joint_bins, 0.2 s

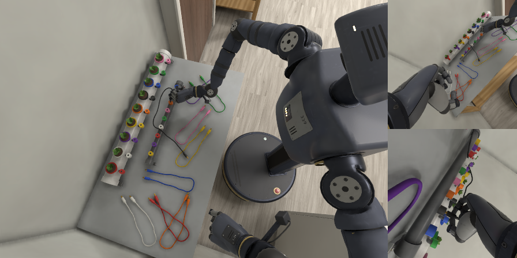R joints 33 55 -88 90 -57 -61 50, 546 -372 87, 71 -68 -17, 69 72 0, 1, tips 17 36 106, 19 57 107, 6 45 63, -10 43 56, -22 42 51. L joints 55 93 -39 134 100 -63 4, 380 283 401, 0 0 -100, -77 64 0, 11, tips 17 -29 106, 17 -66 108, 6 -43 74, -10 -40 66, -22 -39 60. Torso joints 782. Base. Camera 429 223 1106, 2 -33 -94, -99 11 -5

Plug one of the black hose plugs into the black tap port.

128 128 128 129 128 128 128 0 128 128 128 128 128 128 128 128 128 128 128 128 128 128 128 128 128 128 128 128 128 128 30 128 128 128 128 128 128 128 128 128 128 128 128 128 128 128 128 128 128 128
